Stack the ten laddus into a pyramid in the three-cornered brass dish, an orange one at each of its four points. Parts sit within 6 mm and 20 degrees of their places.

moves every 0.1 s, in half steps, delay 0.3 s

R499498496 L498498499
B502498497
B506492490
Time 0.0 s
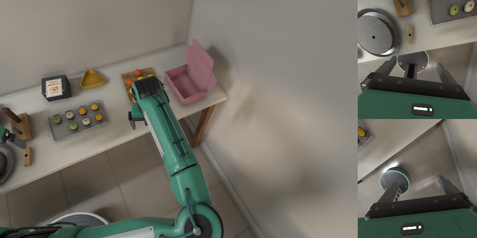C560 R487670338500600499599500512110e521622252 L357683317499600499599501512110e266640312

B512483481
B518474471
B523467462
L506500498 B527460454
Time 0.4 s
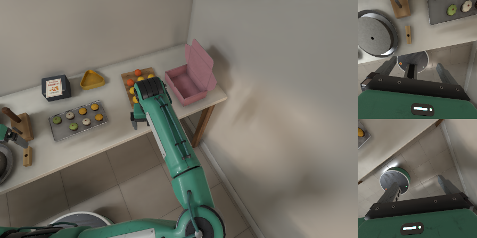C560 R490669337501600499599499510110e523623251 L360682319499600500599501510110e268640315

R501498497 B531454447
B534449442
B536445437
B537442434
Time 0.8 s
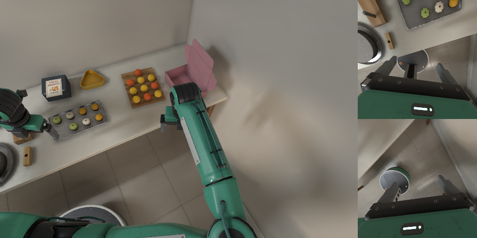C560 R519670334500600499600500498110e539622245 L387683331499600499600501499110e292640335

B537442433
B537442434
B537444435
B535447439
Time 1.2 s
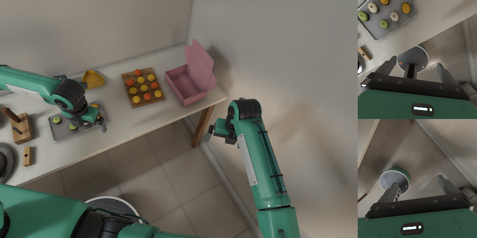C560 R562670321500600499598500480110e563623230 L432683343499600500598501480110e338640364

B532451444
B529457451
B525463457
B520471466
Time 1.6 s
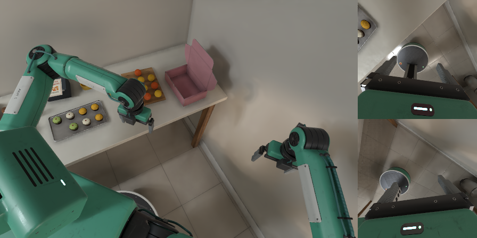C560 R601670300500600499592500462110e586623210 L477683346499600500593501462110e389640384

B514479475
B509488485
hold
hold
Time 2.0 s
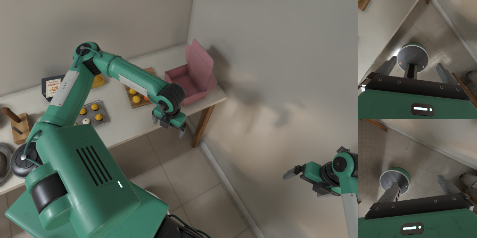C560 R623670284499600499587500451110e599622195 L506683343499600500587501452110e426640393

hold
hold
hold
hold
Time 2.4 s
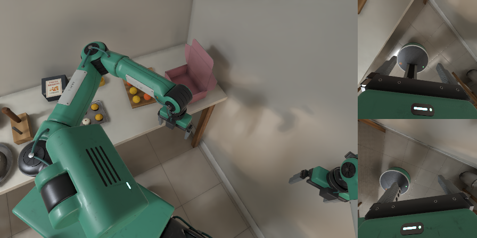C560 R625670281500600499586500450110e601622191 L509682343499600500587501450110e433640394

hold
hold
E503500
E520499
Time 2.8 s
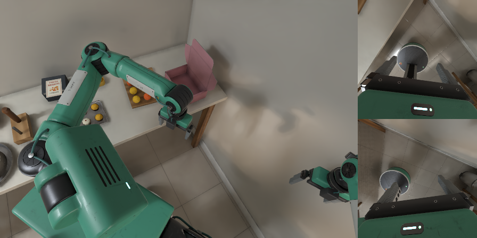C560 R626670281499600499586500450110e601622192 L510683342499600500587501450110e434640394

E547498
E581496
E612495
E636494
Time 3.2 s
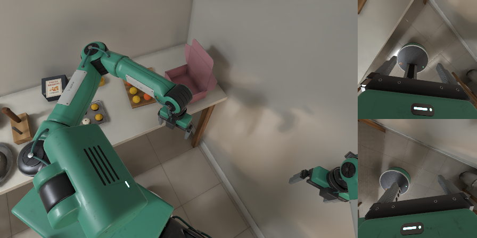C560 R626670281500600499586500450110e601622192 L509683342499600500587501450110e434640394

E649493
E652493
R497498499 E642493
E622495
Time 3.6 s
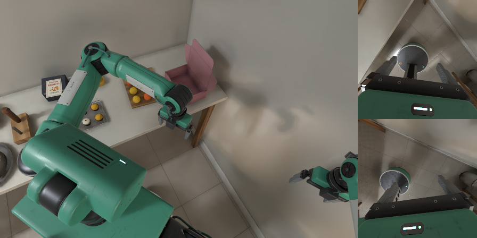C560 R626670281500600499586500450110e601622192 L509683342499600500587501450110e434640394

E593496
E557498
hold
hold
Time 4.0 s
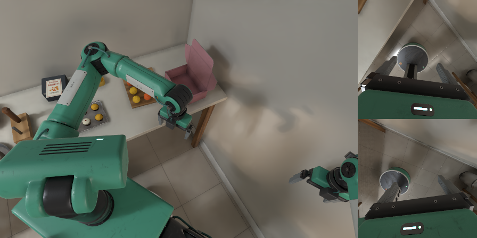C560 R626670281500600499586500450110e601622192 L509683342499600500587501450110e434640394

hold
hold
hold
hold
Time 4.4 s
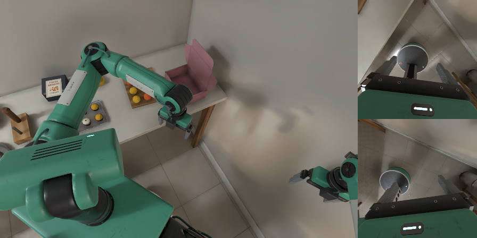C560 R626670281500600499586500450110e601622192 L509683342499600500587501450110e434640394

L487506515500498500460
L473514533500496500460
L460522554500494500460
L451526566501492498469
L445530575501488498500
L441532580500486500500
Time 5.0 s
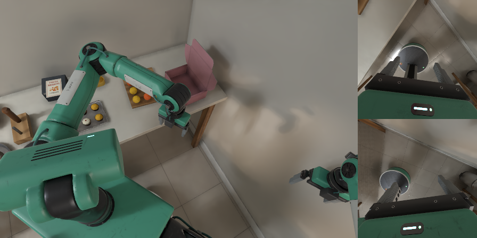C560 R626670281499600499586500450110e601622192 L507684346499600500587501451082e430641395

L442532582500486500500
L442532582502486501500e414520500
L443532580502484501500e420514495
L445532581500484500500
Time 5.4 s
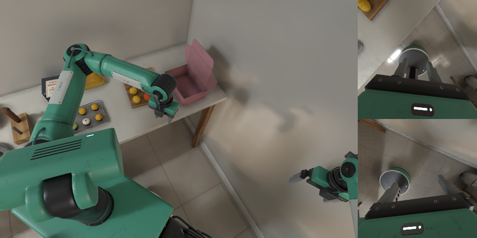C560 R626670281500600499586500450110e601622192 L496690361499600500591500458051e412647398

L444532583500484500500
L442532584502484501500
L442532582503484499500
L445532581501484498500
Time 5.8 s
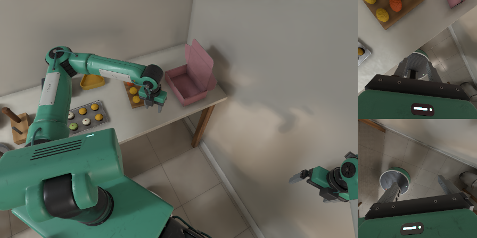C560 R626670281500600499586500450110e601623192 L486697376499600500594501467051e394651397

L445532581500484500500
L442530582500486500500
L442530582502486501500
L443530580503488499500e463504486
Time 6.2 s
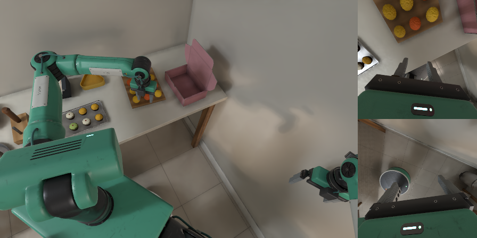C560 R626670281500600499586500450110e601623192 L473705396500600500598500480051e380656394

L447528575501490498500
L451524568500490500500
L461520555
L471516539
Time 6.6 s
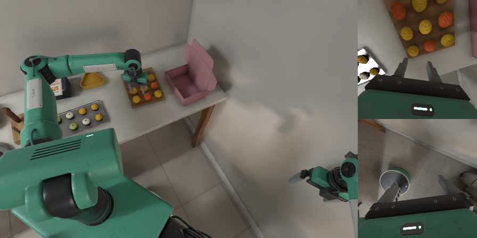C560 R626670281500600499586500450110e601623192 L461712414500600500599500490051e371658390

L483508520
hold
hold
hold
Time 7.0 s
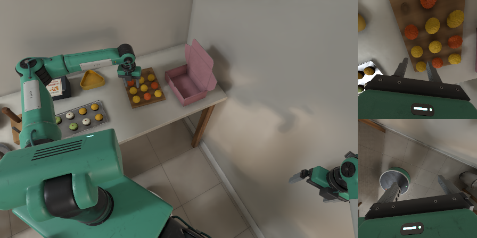C560 R626670281500600499586500450110e601623192 L453717426500600499600500494051e367660389

L498498499500498500500
L500502500
L501528504
L502554507500500500497
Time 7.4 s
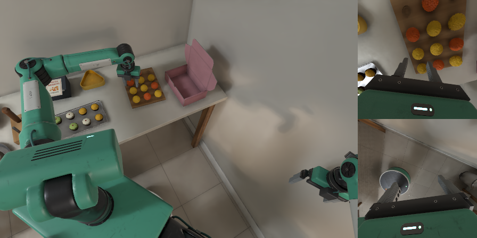C560 R626670281500600499586500450110e601623192 L452717427500600500600500494051e367660389

L502562507
L501552503
L498534499
L499520497
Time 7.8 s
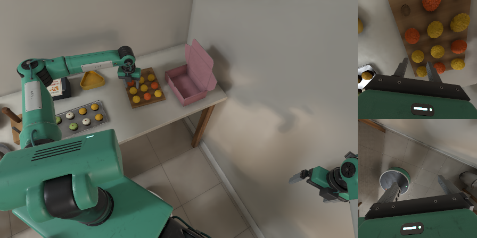C560 R626670281500600499586500450110e601623192 L452723428500600499600500495048e368662389

L498508499
hold
hold
L499498497501500498497
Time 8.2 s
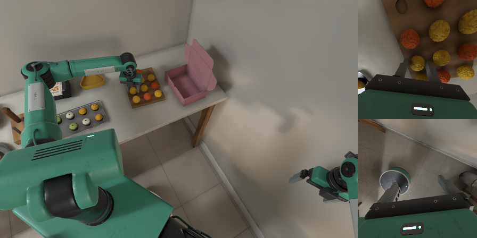C560 R626670281500600499586500450110e601623192 L453731428500600500600500495048e369665389

L499498497501500498496
L499498497500500500497
hold
L498500499500500500497
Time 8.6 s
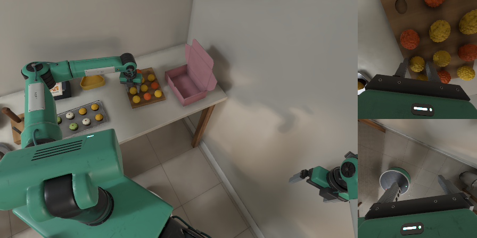C560 R626670281500600499586500450110e601623192 L453732428500600500600500495045e369665389

hold
L498498499
L498498499500500500497
hold
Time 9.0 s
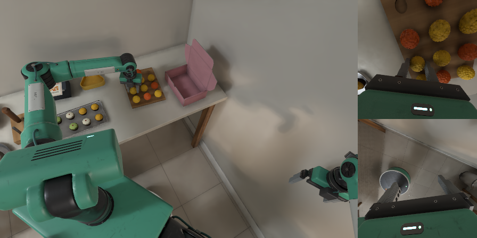C560 R626670281500600499586500450110e601623192 L453732428500600500600500495041e369665389

hold
hold
hold
L499496497
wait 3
L487486500
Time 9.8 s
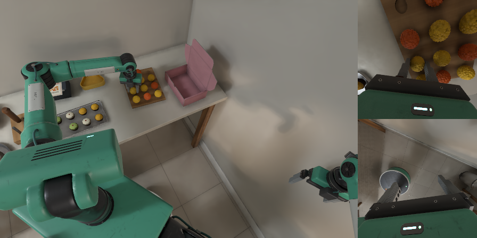C560 R626670281500600499586500450110e601623192 L453732428500600500600500495039e369665389

L470476503
L442472511502496501500
L419476516500490500500
L403480520500482500500
L397482522500476500500
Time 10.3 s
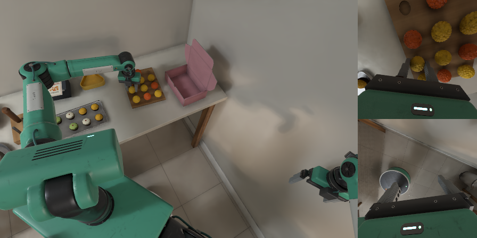C560 R626670281500600499586500450110e601623192 L450729428500600500600500495039e366664388

L395482521500470500500
L395480521500468500500e445482461
L395482521500468500500
L396482523500468500500
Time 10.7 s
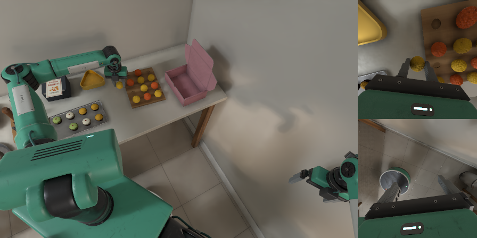C560 R626670281500600499586500450110e601623192 L431725432500600500600500507039e354662381

L401486521500472500500
L410488518500478500500
L429490513502486501500
L446492510502492501500
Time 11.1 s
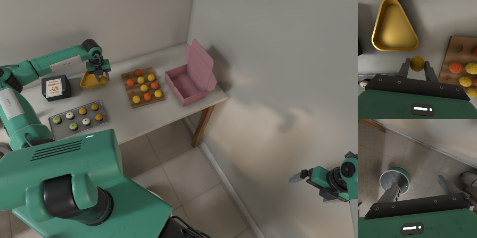C560 R626670281500600499586500450110e601623192 L409722437500600500595500530039e343660372

L471494505
L491496501
hold
hold
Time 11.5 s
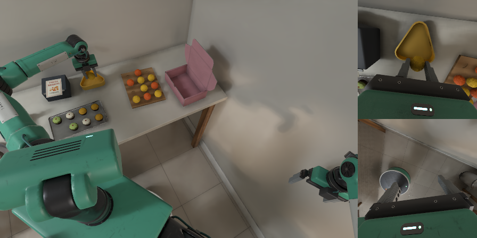C560 R625670281500600499586500450110e601623192 L393720441501600501591499541039e337659367

hold
hold
L501526498
L503554499
L503562499
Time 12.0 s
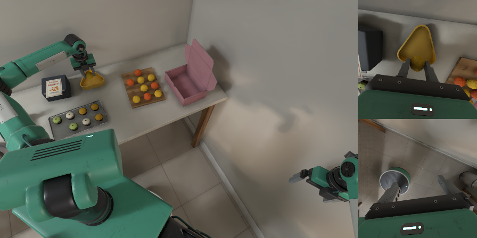C560 R626670281500600499586500450110e601623192 L392720441500600501591499541039e336659366

L501550498500500500500
L499534497
L499518497
L501508498
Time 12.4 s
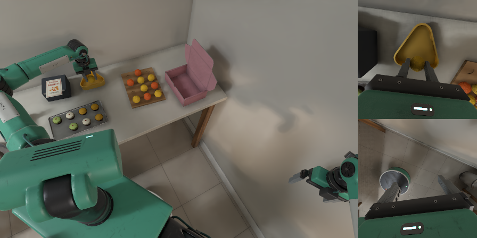C560 R626670281500600499586500450110e601623192 L393728441500600501591500541039e337660367

L501508498500500500512
hold
hold
hold
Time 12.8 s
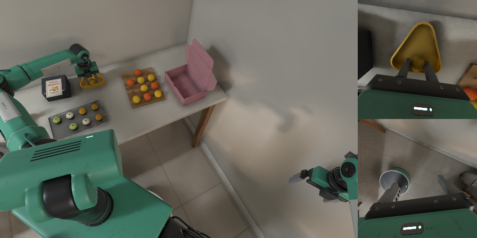C560 R626670281500600499586500450110e601623192 L393733441500600501591500541039e338661367

hold
hold
hold
hold
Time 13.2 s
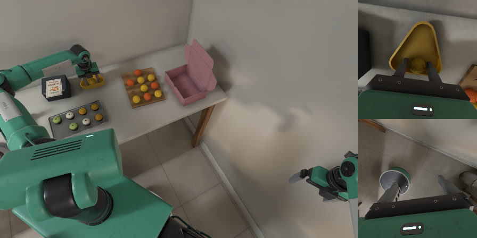C560 R626670282500600499586500450110e601623192 L393734441500600500591500541051e338662368

L499476497
L503454497
L530444499
L561450501
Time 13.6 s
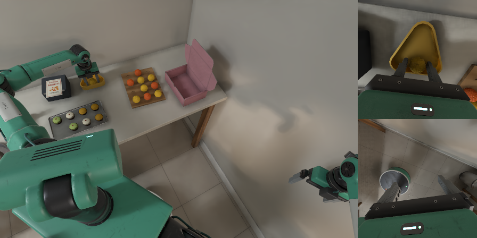C560 R626670281500600499586500450110e601623192 L393734441500600500591500541051e338662368

L587460505e545494544
L601472507e559494552
L608484509
L608494509
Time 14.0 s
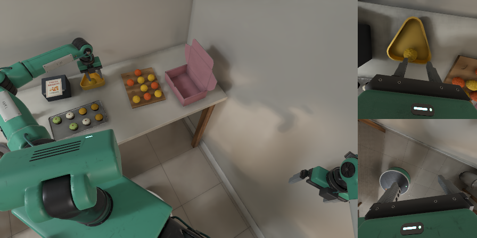C560 R625670281500600499586500450110e601623192 L401723441500600501591500541051e340661370

L608500511
L608502511498500499500
L610502512
L608502511
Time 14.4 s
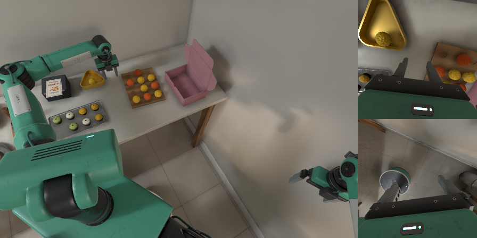C560 R626670281500600499586500450110e601623192 L424721444500600500591500541051e353660380

L602502510
L589502510
L572500506
L551498504
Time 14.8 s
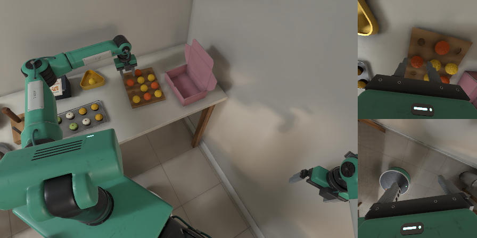C560 R626670281500600499586500450110e601623192 L447722447500600499591501541051e371662390

L527498502
hold
hold
hold
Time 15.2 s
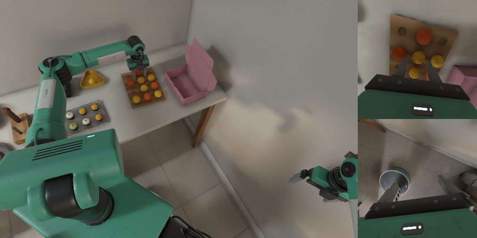C560 R626670281500600499586500450110e601623192 L461722448500600500591501541051e385663395

hold
L498522499500500500497e508502502
L497542501500500500496
L497538501
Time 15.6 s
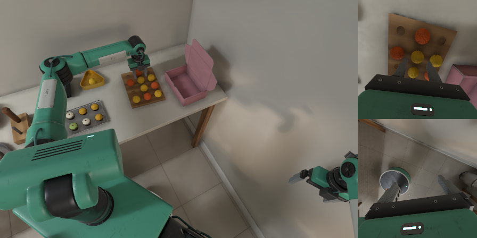C560 R626670281500600499586500450110e601623192 L462722449500600500591500541051e386663395

L498522499
L496508499
hold
L498498499500500500497
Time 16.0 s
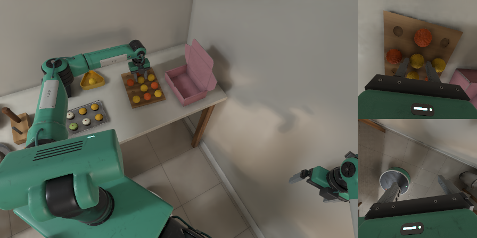C560 R626670281500600499586500450110e601623192 L462728449500600500591501541047e386664395

hold
L499498497500500500497
hold
L498498499500500500497
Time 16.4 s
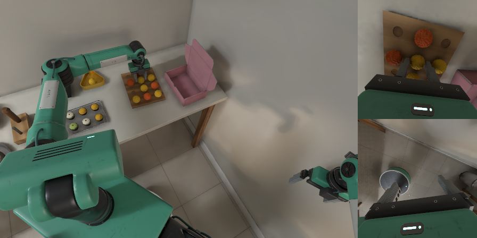C560 R626670281500600499586500450110e601623192 L461730449500600500591500541044e386665395

hold
hold
hold
L489480501501500498497e494488498
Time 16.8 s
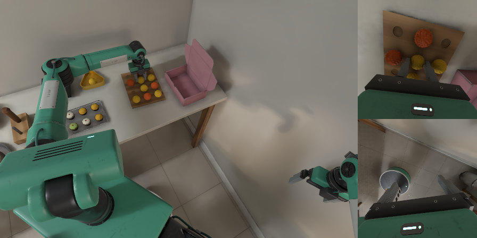C560 R626670281500600499586500450110e601623192 L461730449499600500591501541040e386665395

L478464503501500498508e488478498
L455452511
L433454512
L414460512
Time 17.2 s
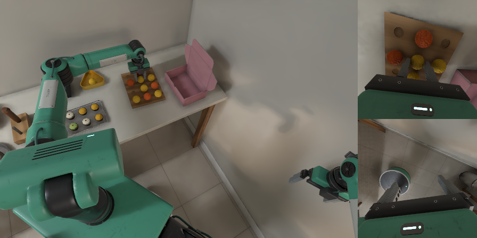C560 R626670281500600499586500450110e601623192 L460727449500600500591500541039e386664395

L401472506
L397490501
L396504496
L395510494
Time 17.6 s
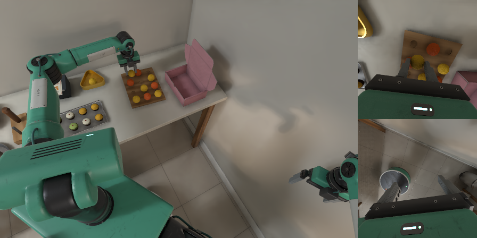C560 R626670281500600499586500450110e601623191 L446719452500600500591500541039e376660392

L395506494
L394502496502498501500
L398500499
L404500499
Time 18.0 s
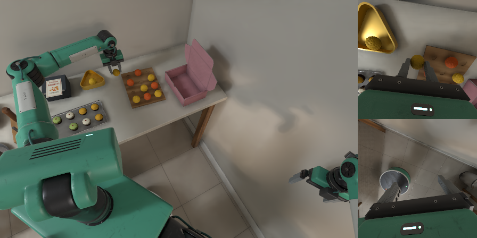C560 R626670281500600499586500450110e601623191 L424719451500600500591500541039e361659385

L411500501
L430500501
L448502500
L471500499
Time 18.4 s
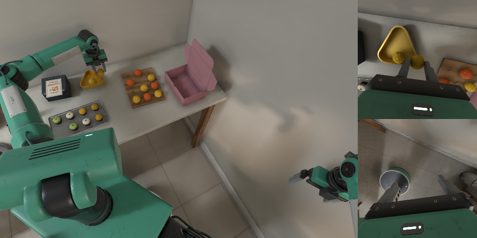C560 R625670281500600499586500450110e601622192 L403720451501600500591499542039e348659377

hold
hold
hold
hold
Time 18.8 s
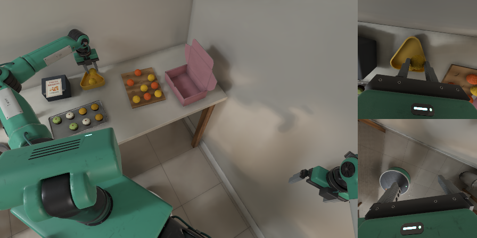C560 R625670281500600499586500450110e601622192 L393720451501600500591499542039e343659373

L499520497
L501538496
L501544498
L501536498
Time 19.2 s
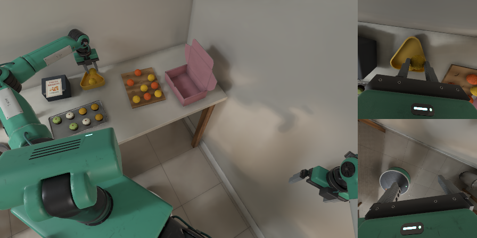C560 R626670281500600499586500450110e601622192 L393721451500600500591500542039e343659373

L501526498e506500506
L501514498
L501506498
L499508497500500500512
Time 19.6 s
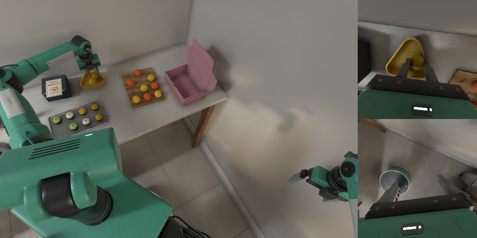C560 R626670281500600499586500450110e601622192 L393730451500600500591500542039e344661373

hold
hold
hold
hold
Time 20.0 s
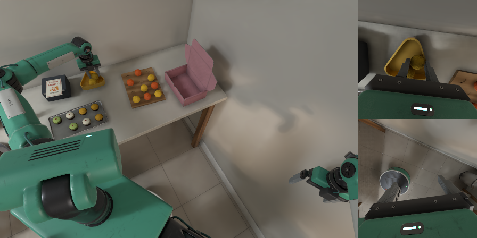C560 R626670281500600499586500450110e601622192 L393730451501600501591499542050e344660373

hold
L505488497
L513470492
L540460475500498500500
L566464456500492500500
L587468446499484502500
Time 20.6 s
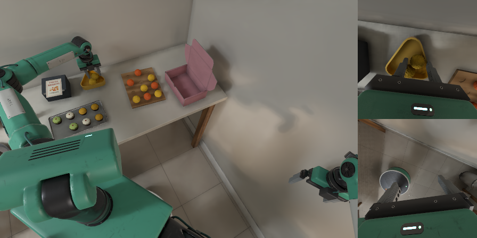C560 R626670281500600499586500450110e601622192 L394730451501600501591499542051e344660373

L594470442497478501500
L597474441498474499500
L597480441498472499500e530494524
L595488440500472500500
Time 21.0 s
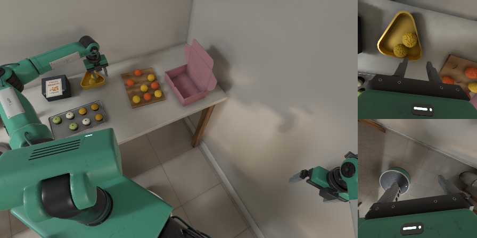C560 R625670281500600499586500450110e601622192 L409722442500600501587500549051e345659374

L597498439500472500500
L597510441498472499500
L597516441498472499500
L589516445498476499500
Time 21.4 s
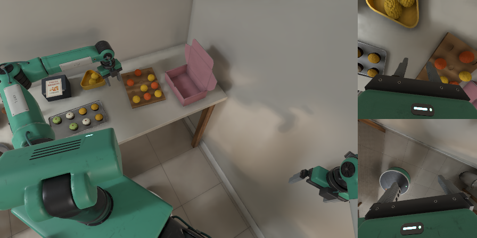C560 R626670281500600499586500450110e601623192 L430719430499600500575500566051e351659379

L579512450499482497500e552506527
L563508459501488498500e545500523
L548504469500492500500
L524502483
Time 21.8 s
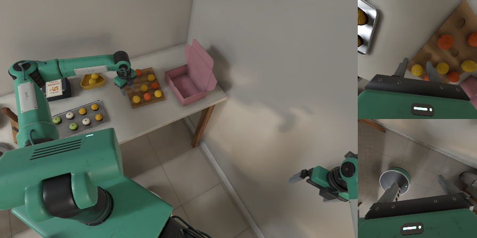C560 R626670281500600499586500450110e601622192 L450722418499600499562501579051e362661386

L508498494
hold
L496498499
hold
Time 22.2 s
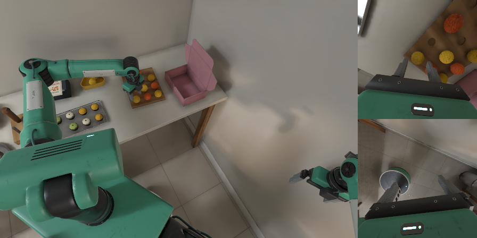C560 R626670281500600499586500450110e601623192 L459723413499600499558501582051e369661389

hold
L498526499500500500497
L497552501500500500496
L497548501
